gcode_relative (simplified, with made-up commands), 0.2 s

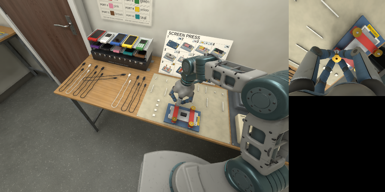R 456 30 83, 0 0 -100, -96 27 0, 21, tips 0 -20 156, 19 0 157, 0 20 157, -21 0 157. Base. Camera 13 173 690, 59 8 -80, 13 -99 0

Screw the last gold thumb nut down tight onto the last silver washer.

G91 G1 X-0.1 Y0.2 Z-5.0 A0.0 B0.0 C0.0 S6.6
